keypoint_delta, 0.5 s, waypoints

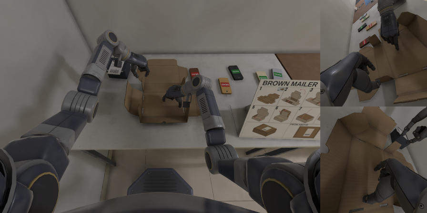R 67 666 420, 0 100 1, -91 0 41, 55, tips 15 -1 125, 15 94 126, 6 43 74, -10 40 66, -21 39 59. L -100 563 531, 0 100 -1, -98 0 -19, 18, tips 15 -24 124, 15 -70 125, 7 -43 74, -10 -40 66, -21 -39 60. Base. Head 0 59. Camera 682, 0 86 51, 100 0 0

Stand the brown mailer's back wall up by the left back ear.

R502514495483501505511500493t505504501i500498500m500500500r500500500l501500500 L499512503505500503496500501t500501500i500500500m500500500r500500500l500500500 B500500500 E500500
